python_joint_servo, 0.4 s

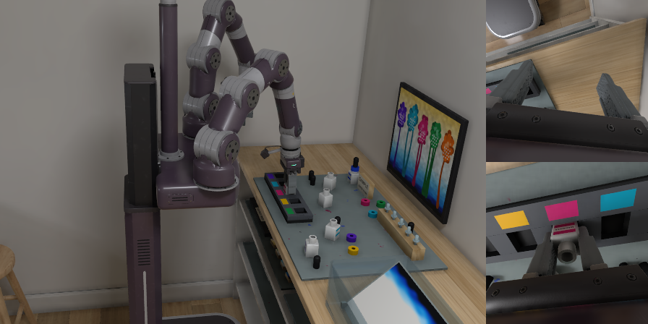R joints -42 36 20 100 -7 21 49, 361 72 55, 7 0 -100, -1 100 0, 34. L joints 45 3 14 126 0 37 -72, 256 386 204, 0 -1 -100, 45 89 -1, 94. Torso joints 701. Base. Camera -152 -1610 898, 18 90 -40, 98 -18 4
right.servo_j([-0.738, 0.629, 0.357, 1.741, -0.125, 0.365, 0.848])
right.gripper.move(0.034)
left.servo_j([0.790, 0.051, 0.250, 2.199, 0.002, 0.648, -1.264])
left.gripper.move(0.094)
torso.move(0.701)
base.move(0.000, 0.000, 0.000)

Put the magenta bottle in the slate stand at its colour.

right.servo_j([-0.739, 0.633, 0.356, 1.737, -0.124, 0.368, 0.848])
right.gripper.move(0.047)
